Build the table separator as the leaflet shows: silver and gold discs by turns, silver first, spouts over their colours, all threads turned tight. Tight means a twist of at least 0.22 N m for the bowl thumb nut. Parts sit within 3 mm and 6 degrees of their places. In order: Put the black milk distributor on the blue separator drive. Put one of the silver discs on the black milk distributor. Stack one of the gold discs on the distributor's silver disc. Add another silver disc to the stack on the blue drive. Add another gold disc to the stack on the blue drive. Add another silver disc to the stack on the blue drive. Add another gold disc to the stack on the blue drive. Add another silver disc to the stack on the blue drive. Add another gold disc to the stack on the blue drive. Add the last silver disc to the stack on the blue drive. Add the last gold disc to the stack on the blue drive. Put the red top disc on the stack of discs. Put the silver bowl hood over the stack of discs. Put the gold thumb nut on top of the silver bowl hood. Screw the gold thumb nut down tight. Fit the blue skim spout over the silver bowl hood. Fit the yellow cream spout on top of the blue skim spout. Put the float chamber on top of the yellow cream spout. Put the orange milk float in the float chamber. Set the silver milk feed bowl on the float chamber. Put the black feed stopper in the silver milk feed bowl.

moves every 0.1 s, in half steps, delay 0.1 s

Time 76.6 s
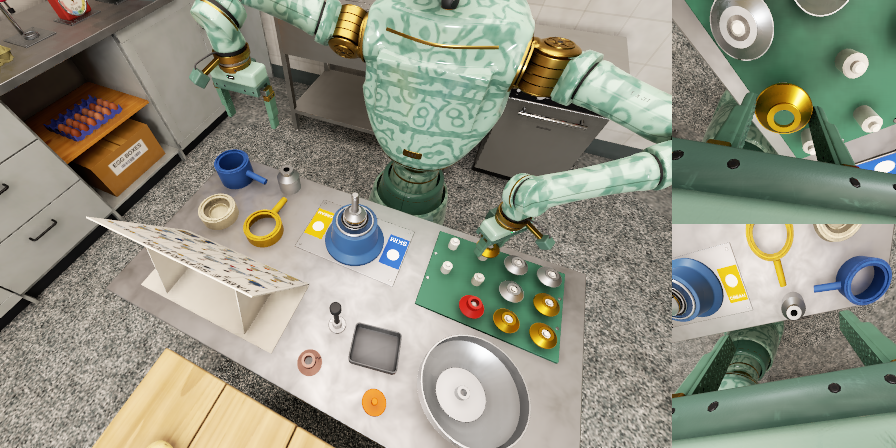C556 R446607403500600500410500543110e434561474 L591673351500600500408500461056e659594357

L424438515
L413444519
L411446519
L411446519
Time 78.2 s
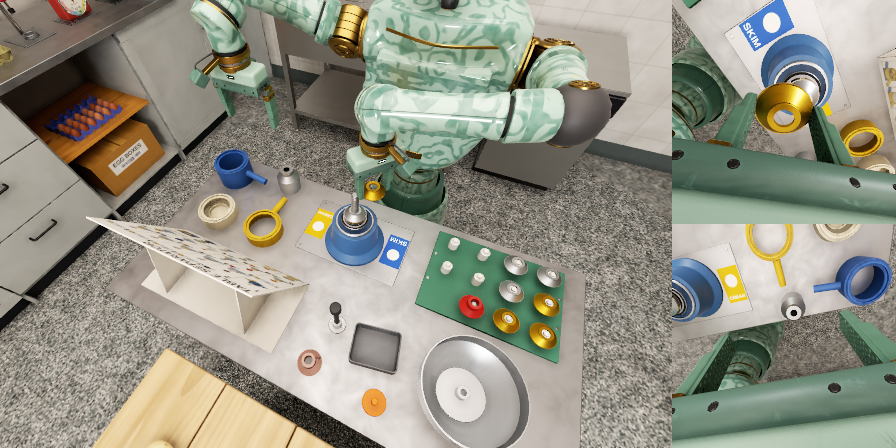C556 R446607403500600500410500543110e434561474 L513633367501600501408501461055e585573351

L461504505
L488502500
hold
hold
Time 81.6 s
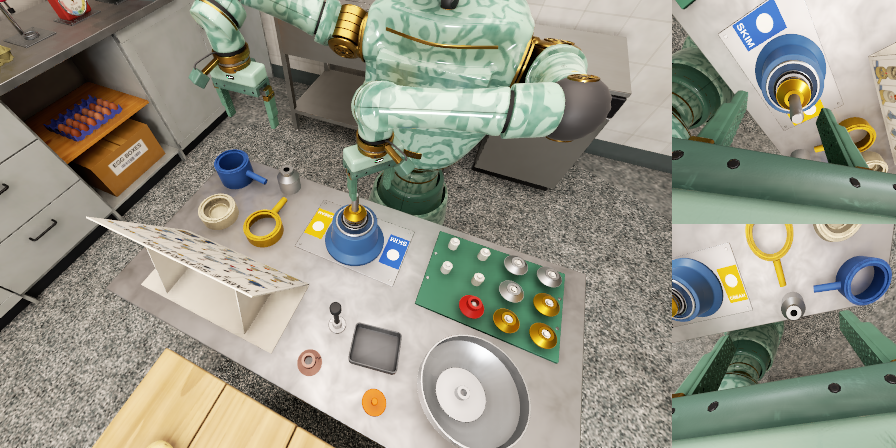C556 R446607403500600500410500543110e434561474 L516631363499600500408499462073e587571351

L598532456500504498500
L596540458500504498500
L596546458500504498500
L594548459500504498500
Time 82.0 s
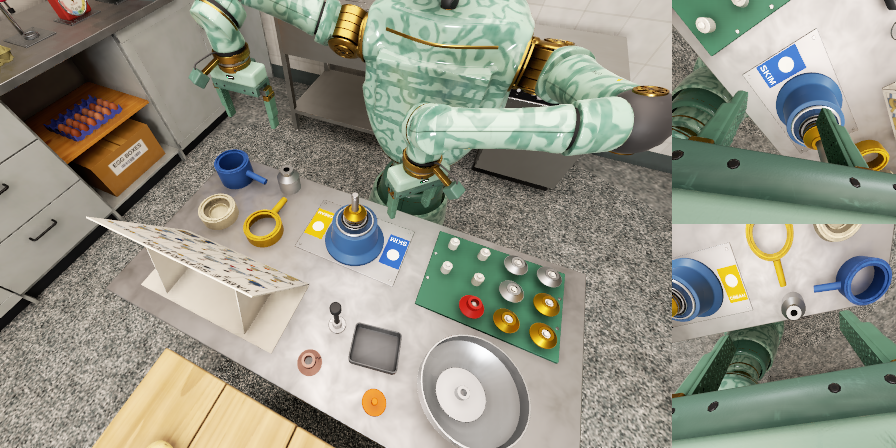C556 R446607403500600500410500543110e434561474 L537637354499600500406499465073e608573346

L594548459500504498500
L592546461
L592546459500504500500
L592546459
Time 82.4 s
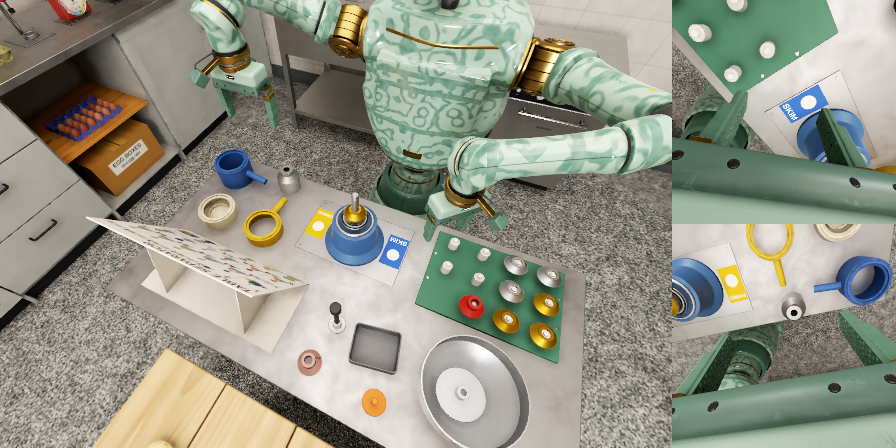C556 R446607403500600500410500543110e434561474 L557647345500600500406500467073e628579346

L592546461500502498500
L592546459500504498500
L592546459
L592546459
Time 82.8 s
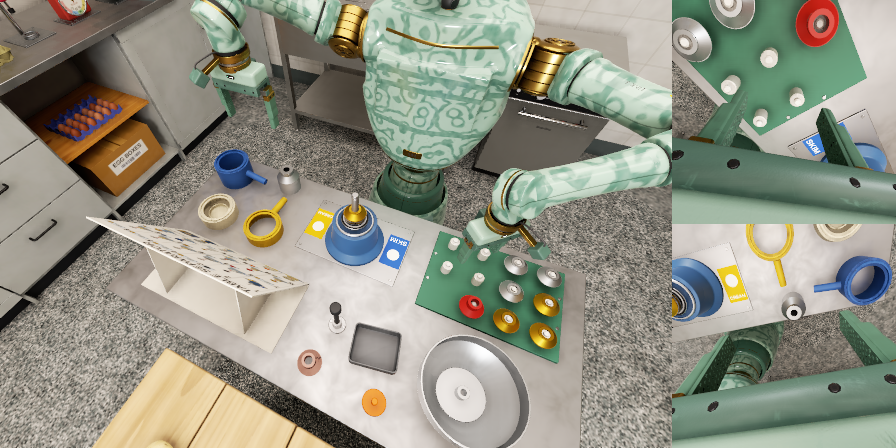C556 R446607403500600500410500543110e434561474 L577657336500600501405500470073e646584350

L592546459
L581556464
L562570472
L538572483
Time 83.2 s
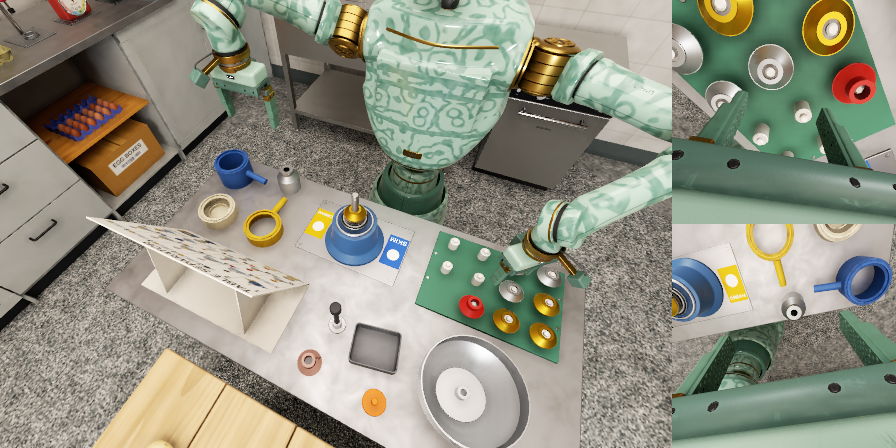C556 R446607403500600500410500543110e434561474 L596669327500600501404500471073e658590356

L515564494
L502542500
L500516502
hold
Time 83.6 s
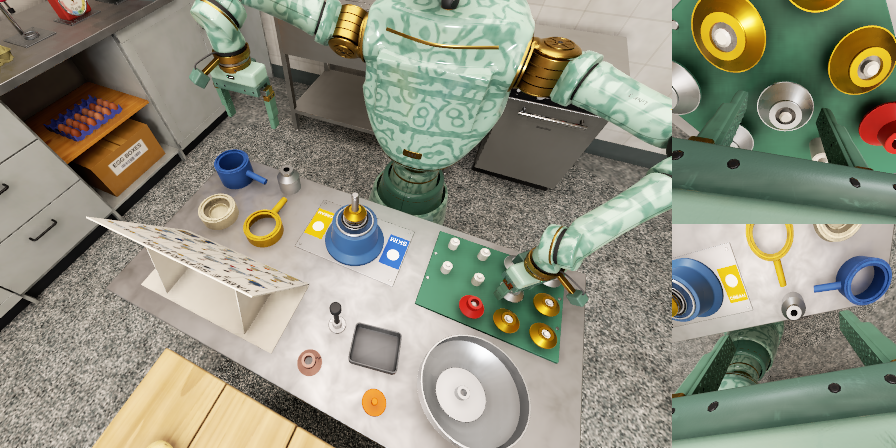C556 R446607403500600500410500543110e434561474 L601682325500600501404500471073e658595356

hold
L500498500498500500460
L498500500498500500460
L500500500500500500460
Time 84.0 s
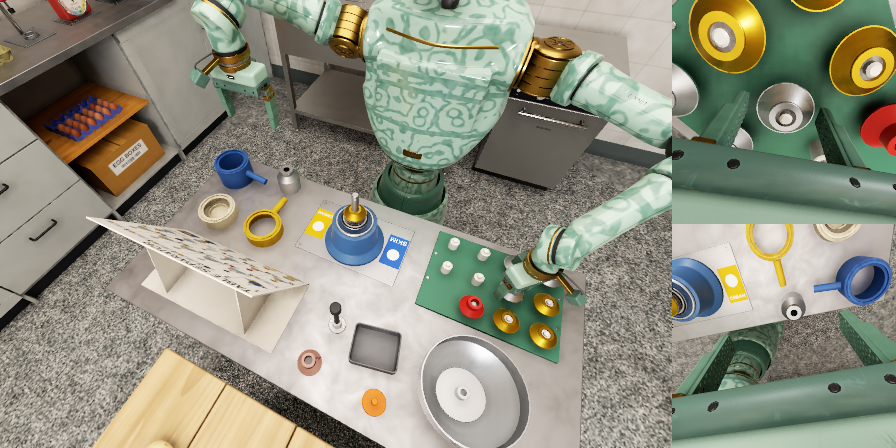C556 R446607403500600500410500543110e434561474 L601683325500600500404500471056e658595356

L500500500500500500490
L500498500500500500490
L500478502500500500490
L500446502
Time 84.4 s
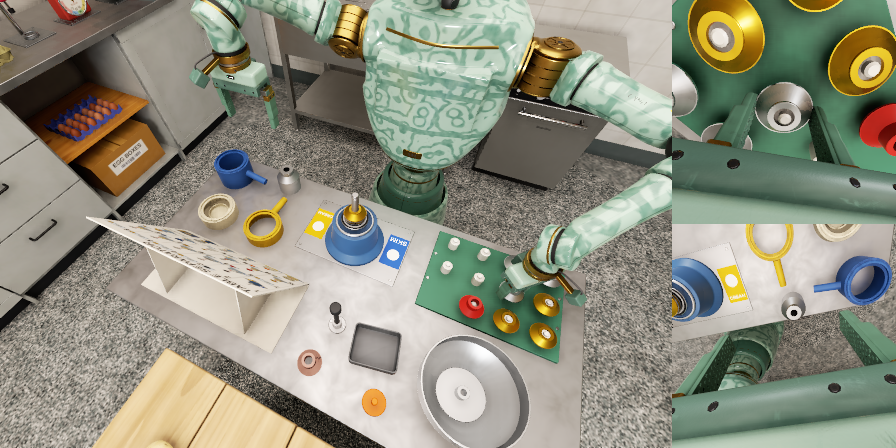C556 R446607403500600500410500543110e434561474 L601682325500600500404500471055e658595356

L481428510
L451428524
L425438535
L412448539
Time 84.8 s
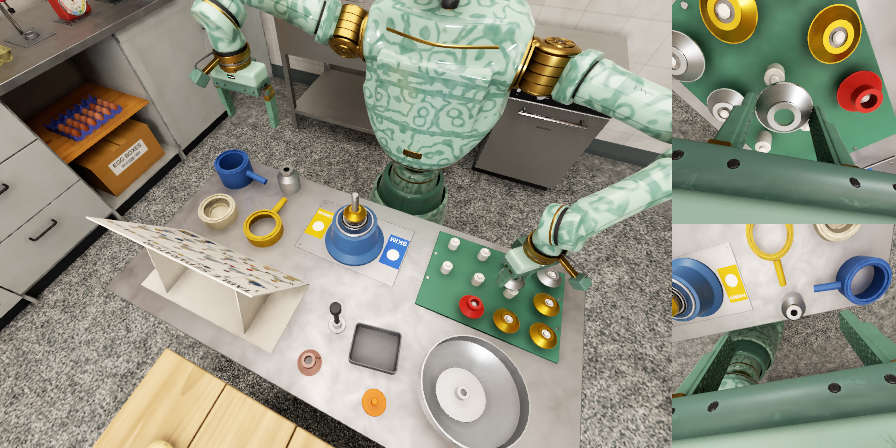C556 R446607403500600500410500543110e434561474 L594668328500600499404500470055e658591356

L410454541
L412454541
L412454543e433470473
L410454541
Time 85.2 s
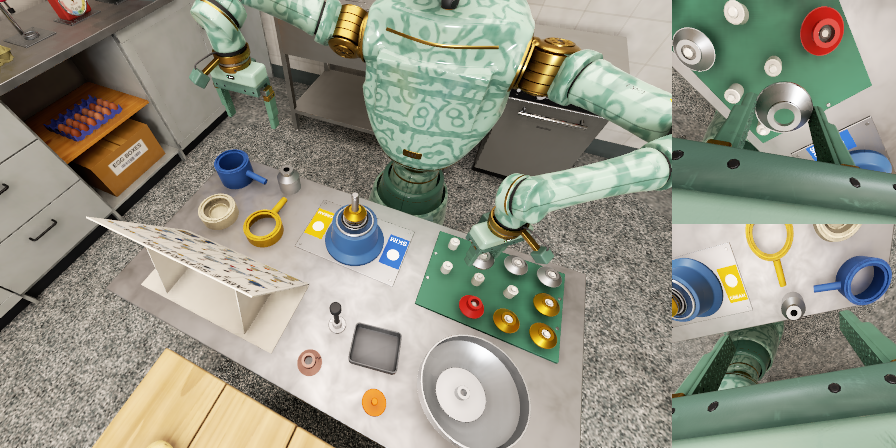C556 R446607403500600500410500543110e434561474 L575657337500600500405500470055e646586350

L410454541
L410454541
L412454541
L410454543
